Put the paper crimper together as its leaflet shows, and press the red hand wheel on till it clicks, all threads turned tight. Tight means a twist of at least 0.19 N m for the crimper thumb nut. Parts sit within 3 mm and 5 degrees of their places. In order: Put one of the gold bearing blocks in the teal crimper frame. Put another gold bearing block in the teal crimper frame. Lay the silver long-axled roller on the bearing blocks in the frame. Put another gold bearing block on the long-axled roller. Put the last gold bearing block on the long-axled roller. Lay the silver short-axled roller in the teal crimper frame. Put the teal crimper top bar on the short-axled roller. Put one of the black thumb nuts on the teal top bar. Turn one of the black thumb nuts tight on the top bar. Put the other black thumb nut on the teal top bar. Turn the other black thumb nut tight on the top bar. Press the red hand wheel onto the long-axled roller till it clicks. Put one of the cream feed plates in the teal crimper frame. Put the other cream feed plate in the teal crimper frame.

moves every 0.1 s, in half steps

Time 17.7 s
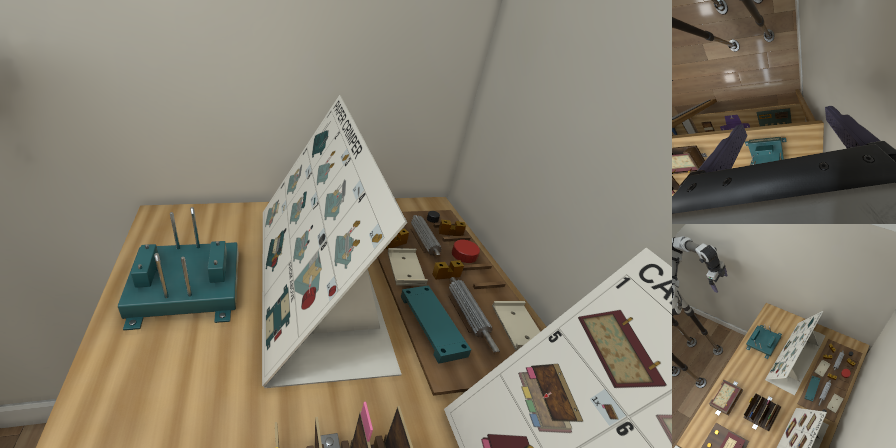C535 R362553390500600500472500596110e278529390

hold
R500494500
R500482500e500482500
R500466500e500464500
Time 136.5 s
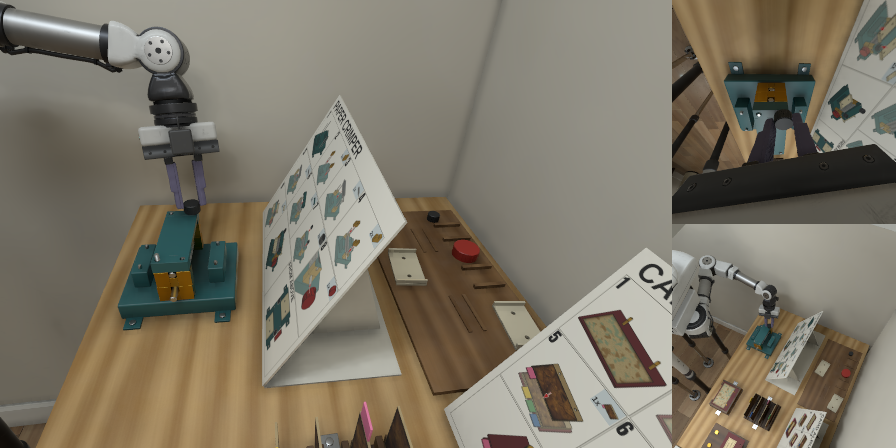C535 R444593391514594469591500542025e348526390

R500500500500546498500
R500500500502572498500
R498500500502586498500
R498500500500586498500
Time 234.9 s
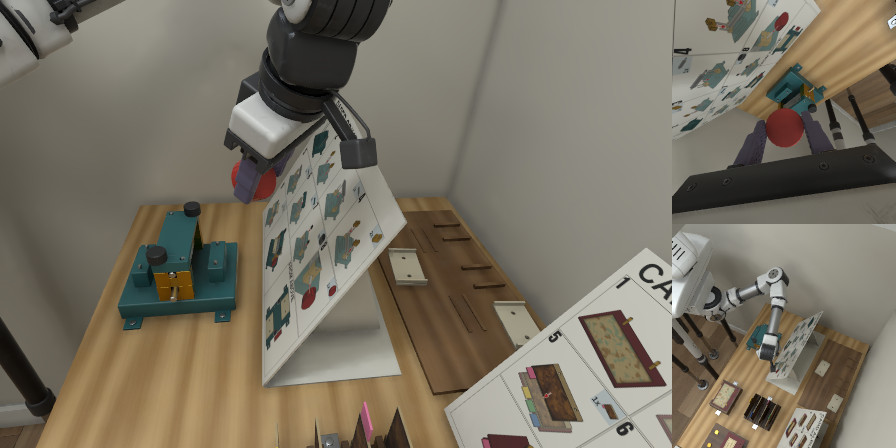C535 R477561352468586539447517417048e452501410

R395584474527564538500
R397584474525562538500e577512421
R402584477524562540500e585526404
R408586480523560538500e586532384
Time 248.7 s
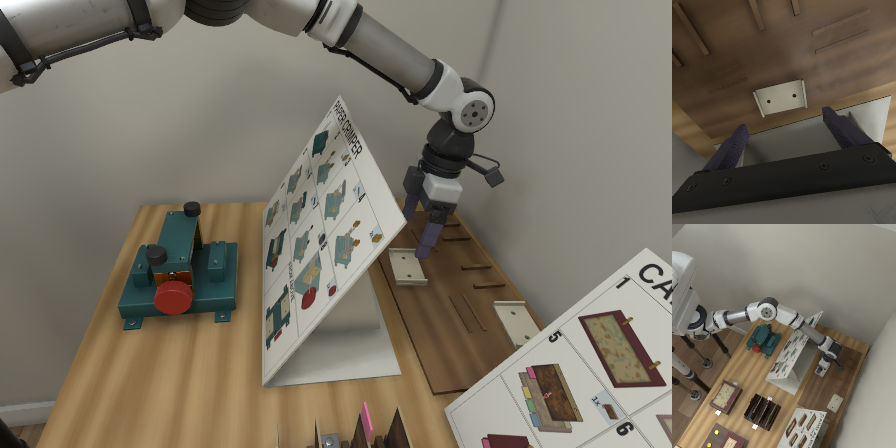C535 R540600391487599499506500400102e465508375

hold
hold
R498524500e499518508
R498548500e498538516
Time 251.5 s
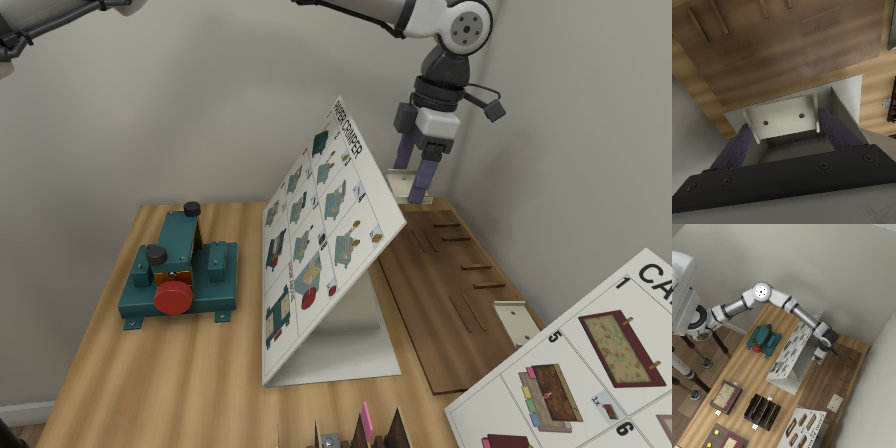C535 R531572389489599499510500400089e448503388

R462364496500496502500e458470512
R450372494500496502500e452458507
R433390490498496500500e437462515
R403438485498496500500e408480533
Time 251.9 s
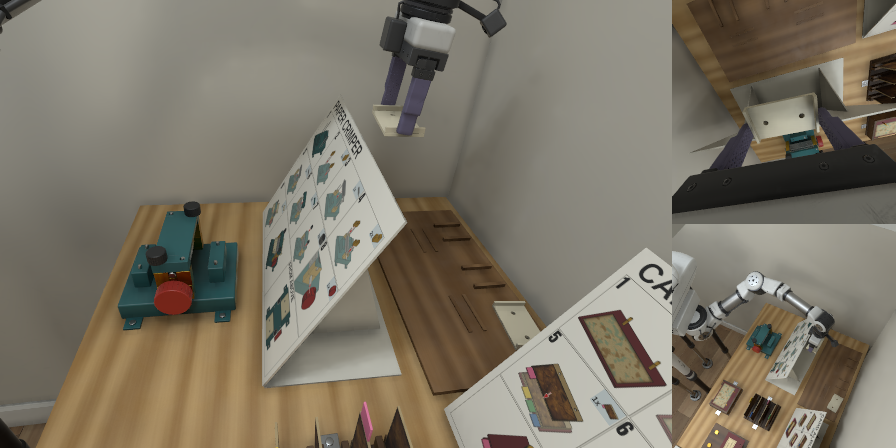C535 R520546388489599499512501401089e437496391

R379490484e388508548
R377542483500496502500e386522545
R387574483
R396594480498496502500
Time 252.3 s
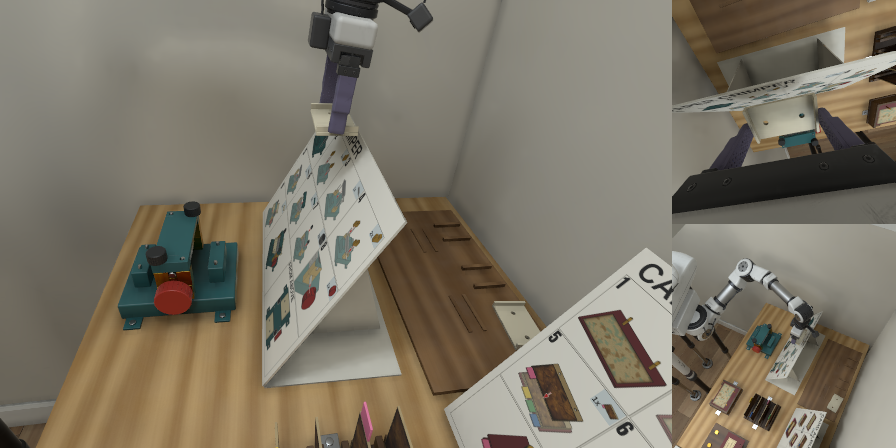C535 R497551385489599500515501401089e415498399

R398600480
R399600483498496500500
R401598483
R401598483498496500500
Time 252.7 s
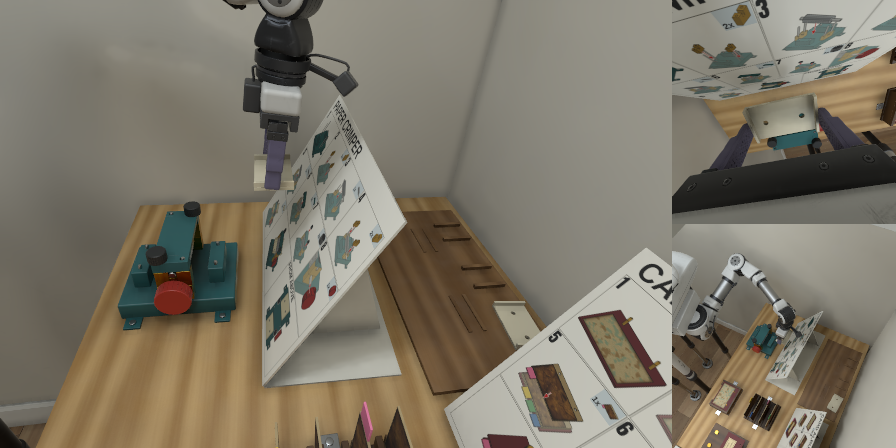C535 R476572381489599499517501401089e395505403

R403598483
R413602485500496502500
R431602488
R461586492
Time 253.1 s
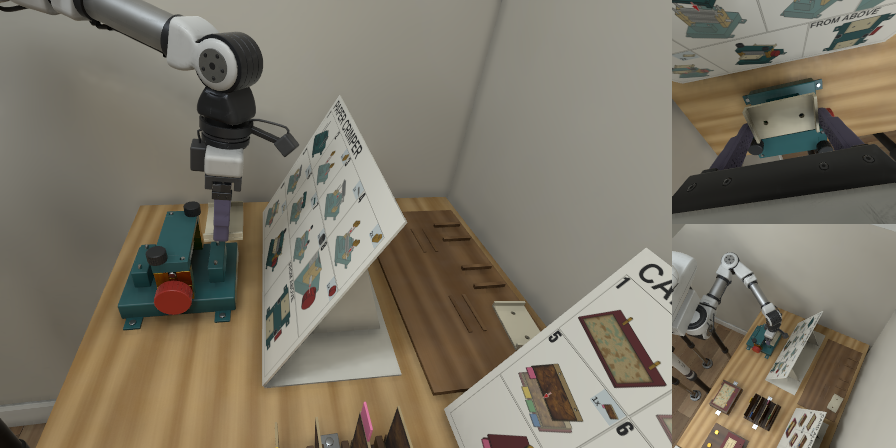C535 R459593378488599498519501402089e381513403

R484562496
R498534500
hold
hold
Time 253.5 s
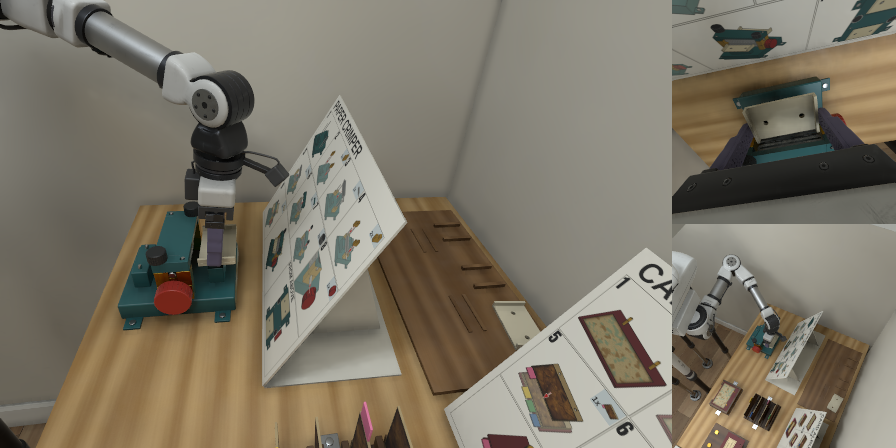C535 R457602378488599498519501402089e381517404

hold
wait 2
R498502502
R494506501
R492508501
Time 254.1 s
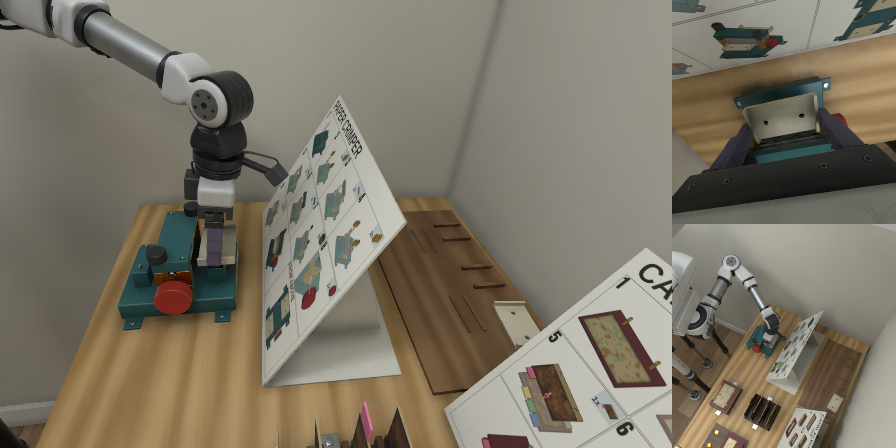C535 R456602378488599498519501402089e381517404

R494508501498500498500
R498510502
R500512500
R500512500
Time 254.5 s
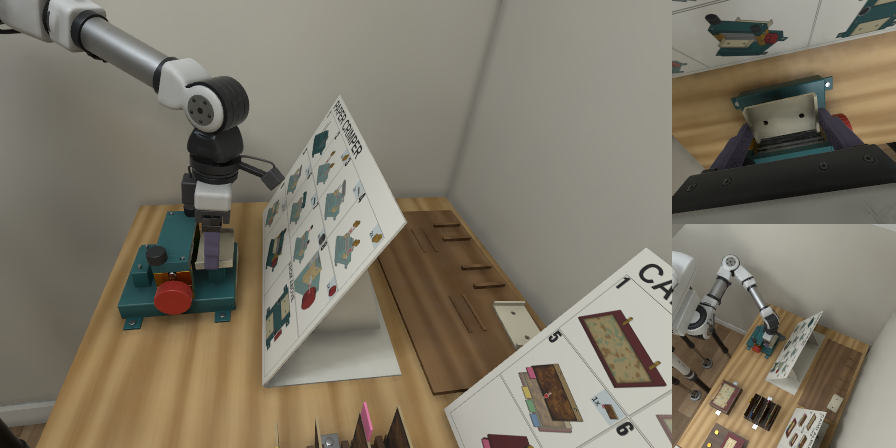C535 R455604378489599497519500402089e379519404

R500510500
hold
R500502500
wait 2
R500500500500502500515
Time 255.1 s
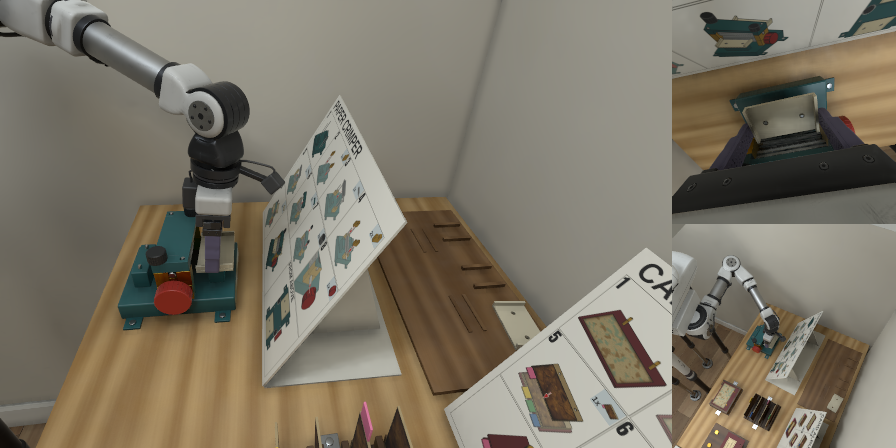C535 R455606378489599497519500402089e380519404

hold
hold
hold
hold
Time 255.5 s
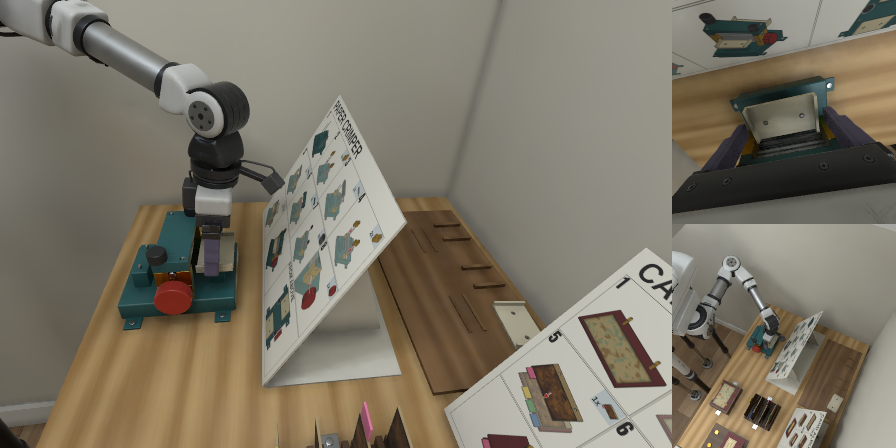C535 R455606378489599498519500402104e380519404

hold
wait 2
R502474500
R506446499
R523416495502500498500e505464495
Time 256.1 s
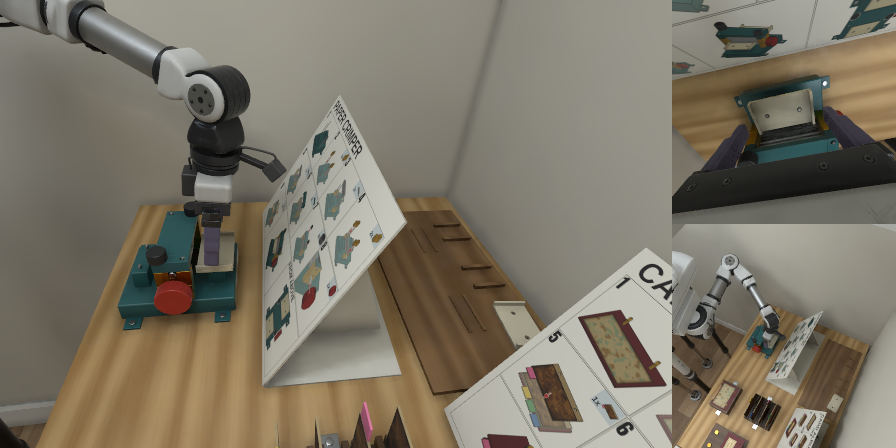C535 R456599378489599498519500402104e379516403

R544400490501500496500
R569398486501502492500
R586406481501504490500
R598414479502504488500
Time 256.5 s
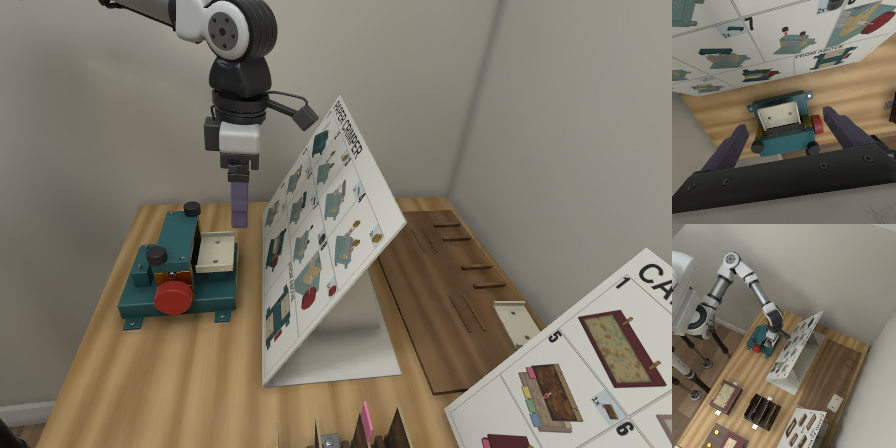C535 R471578375494600499517500401104e387509403

R603420477502504488500
R605420477502504488500
R605420475502504488500e587500501
R603420475502502488500e587504497
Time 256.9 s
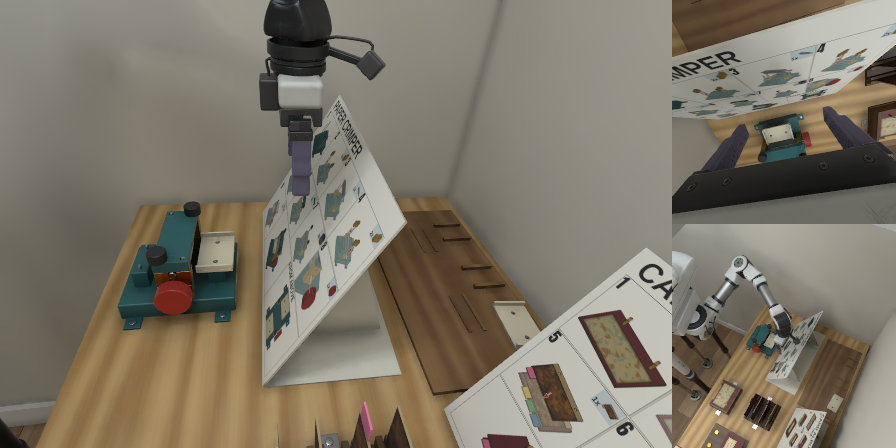C535 R492561370503600500514500401104e404504402

R603424477502502488497e587494489
R607428476502504488497
R615440475502504486500
R622464472502504486500
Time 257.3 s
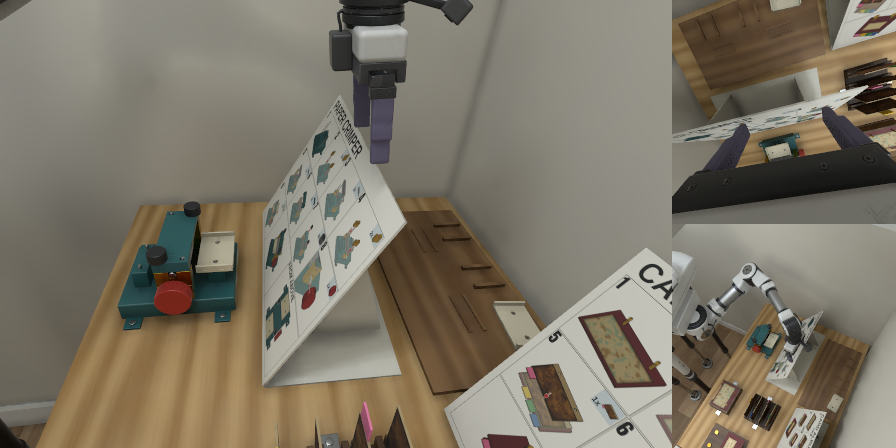C535 R515548365511599501512500401101e423501399

R628488471502504486500
R630508469502504486500
R630520471502504486500
R624528472502502486500
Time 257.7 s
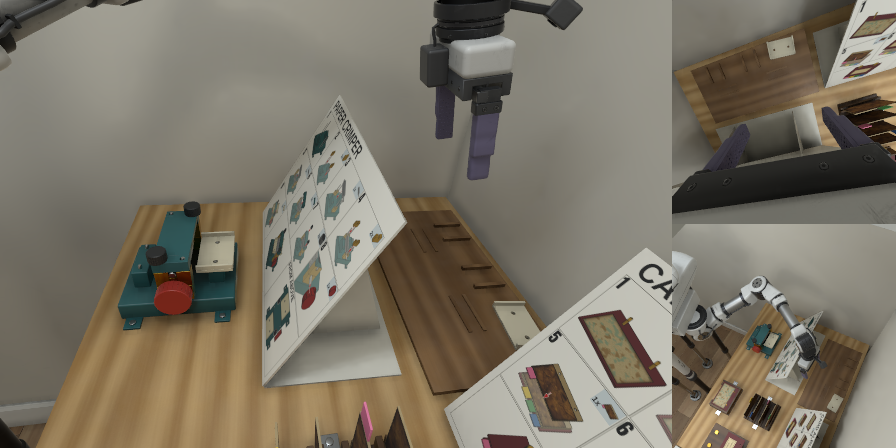C535 R541549359520598502509500400101e443503391

R613532475502502488500
R588526479501502490500
R561520487501502492500
R531510495
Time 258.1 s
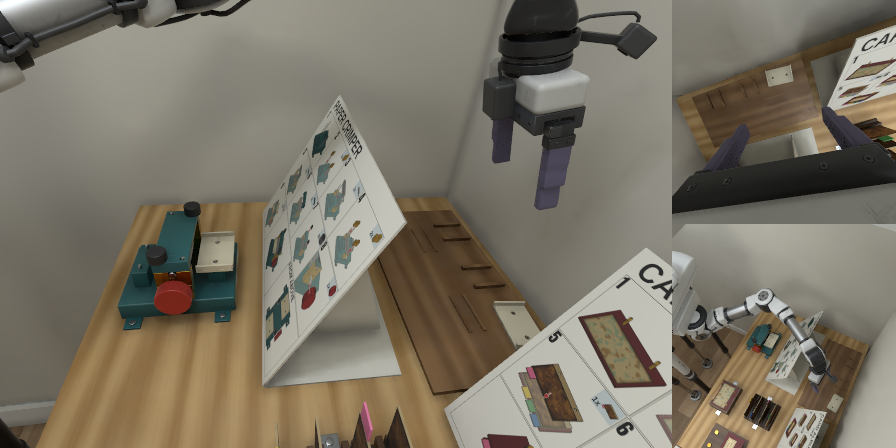C535 R557553355525597502508500400101e457507383

hold
hold
hold
hold
R500502500
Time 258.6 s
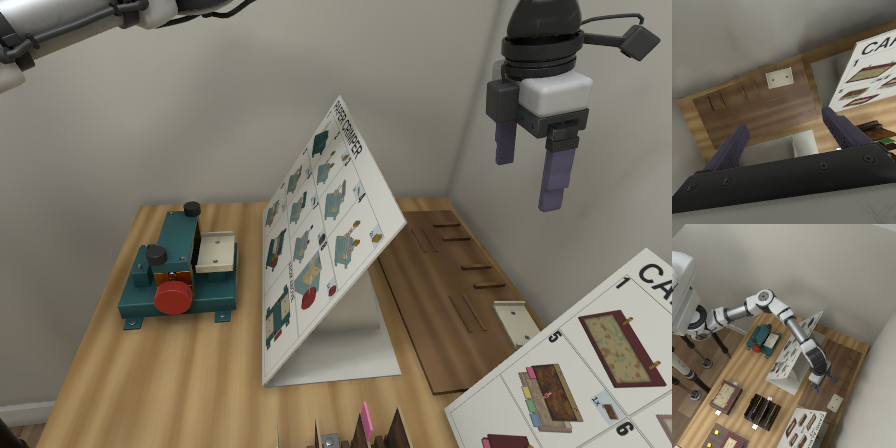C535 R558553355526597502508500400101e458508382

R502508498
R505524495497502504500e509504493
R512546488495504507500e516506486
R519568483493504509500e528508478
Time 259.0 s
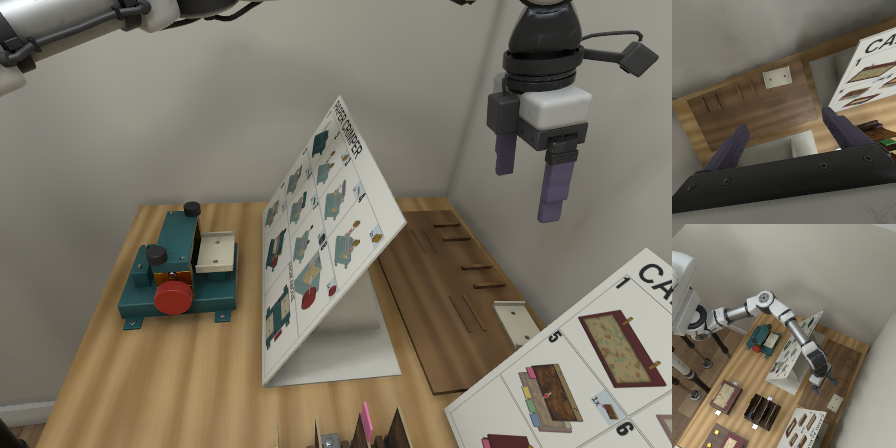C535 R559558353524597500507498400101e460508381

R523586481492502511500e533510471
R525598482492502511500e538512465
R526604486493502509500e541512460
R531604495495500505500e541512456
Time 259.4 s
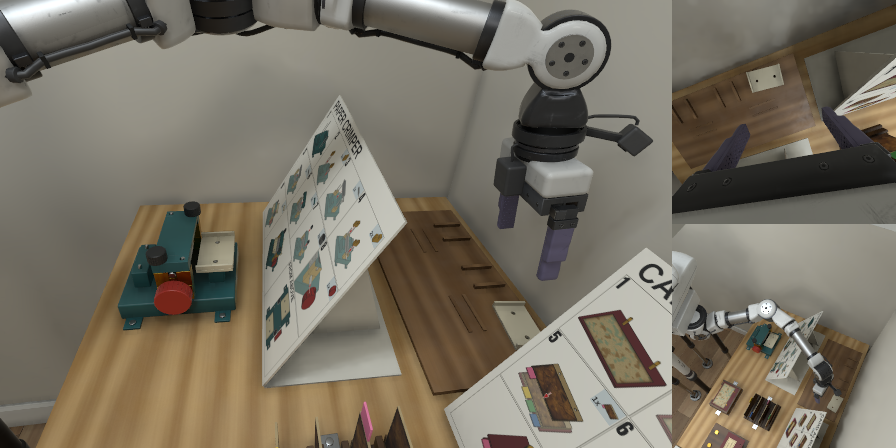C535 R564577350516599494505493400101e467511374

R534598505498498502500e541514454
R538584514502498498500e540512449
R539570522505496495500e536510451
R542552527507496491500e531510454
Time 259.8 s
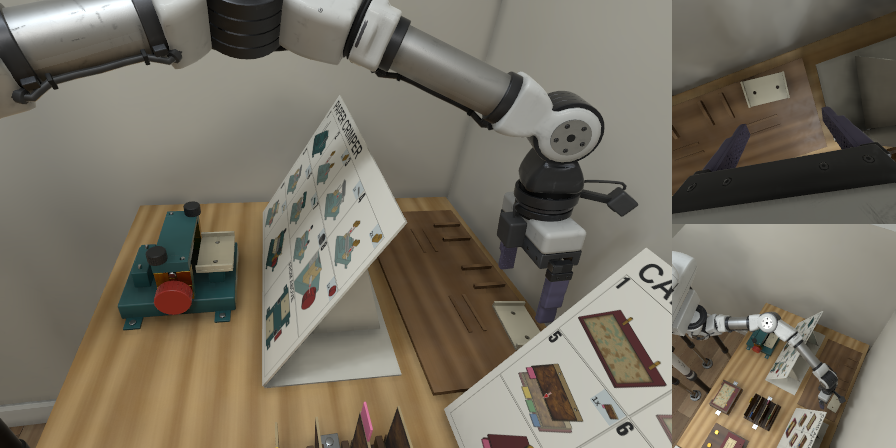C535 R572595352517598495507494400101e476514364

R540536528508498489500e524508461
R539522526508500487500e519506468
R531512521508500489500e514502474
R522506515507500493500e509502481
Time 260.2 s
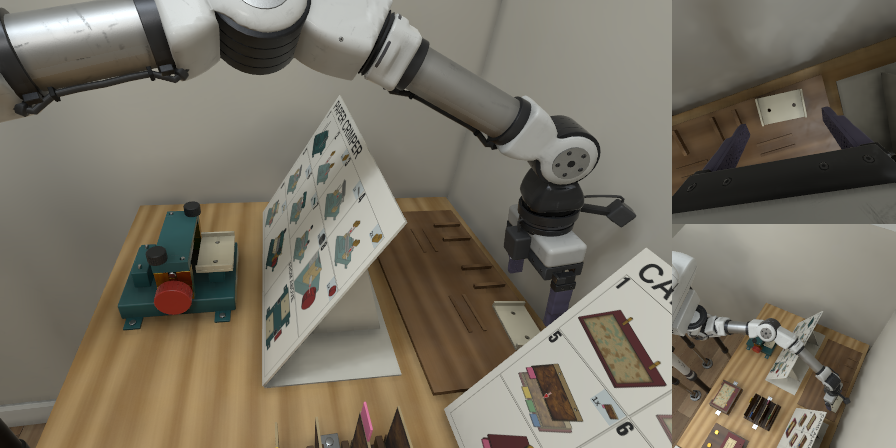C535 R580600358524597500507498400101e480516357

R511502508e506502489
hold
hold
hold
hold
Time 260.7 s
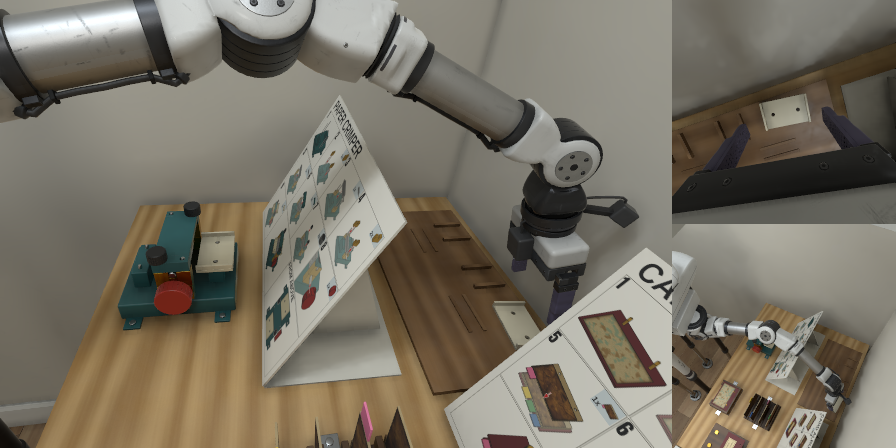C535 R581600358525597502507500400101e481516355

R500524500500500498500
R502548500e502536510
R500570500e504556513
R502570502e502560510
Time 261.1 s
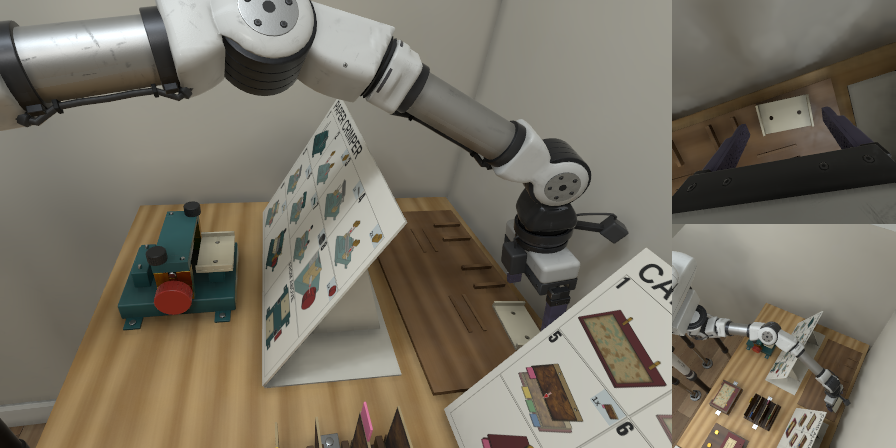C535 R582609359526597502507500400101e481522357

R500558500e501552508
R500538500e499536506
R500518500
hold
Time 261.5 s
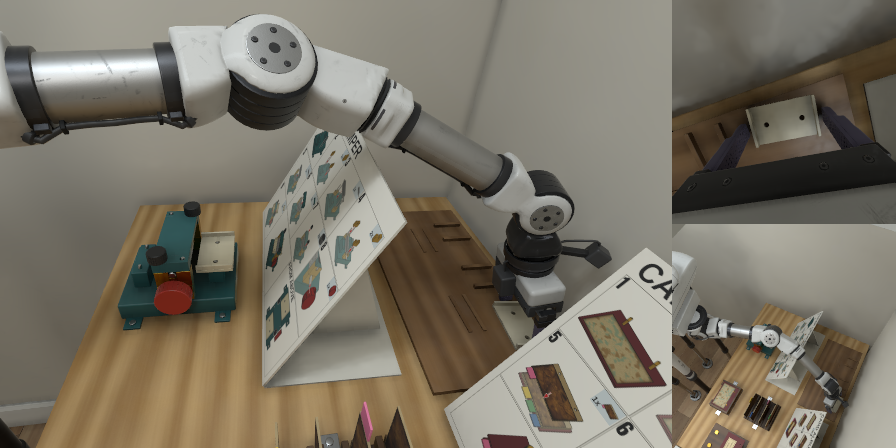C535 R581618359526597502507500400101e482530358

hold
R500498500500500500477
R500500500
hold
hold
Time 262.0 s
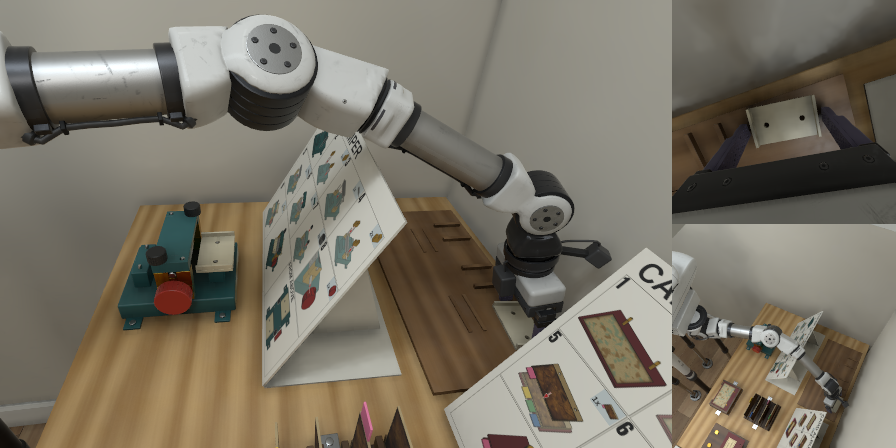C535 R582618359526597502507500400093e482530358

hold
hold
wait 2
R498472500500502500500e492486513
R492442499500506500500e483476532
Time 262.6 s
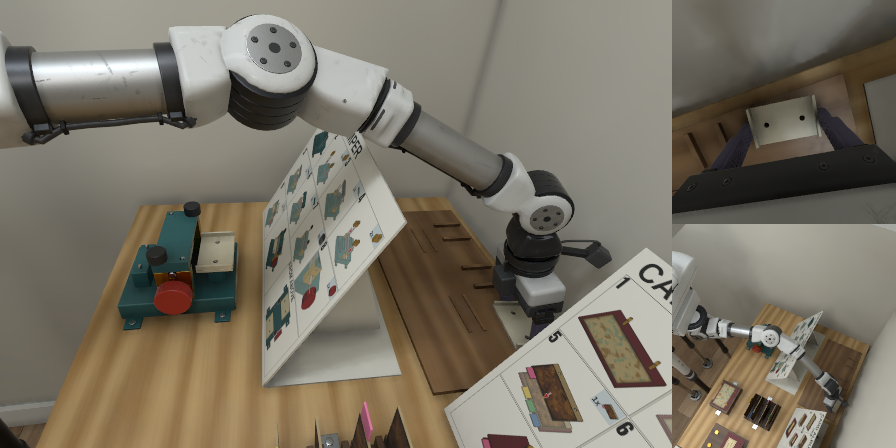C535 R581616359526597502507500400089e481529358

R477406503500518498500e466446553
R459392504498530500500e450430563
R441382505498544500500
R422388504498554502500
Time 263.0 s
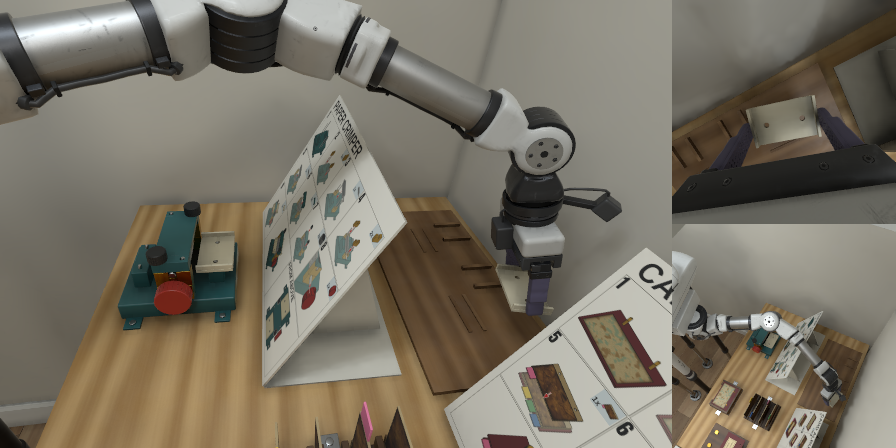C535 R574596359527596497488500401089e472516371

R414392505500560500500
R412392505498562502500
R413394503498564502500e421462555
R412394505498564502500e425488555
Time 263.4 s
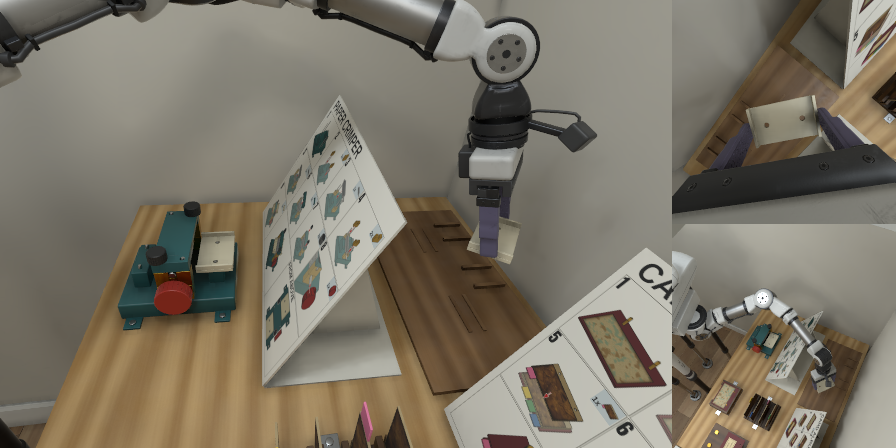C535 R556574360523596487447501415089e455504383

R412394507498562502500e430498550
R410396507498562502500e435504543
R402402507500564500500e433506540
R393414510500566500500
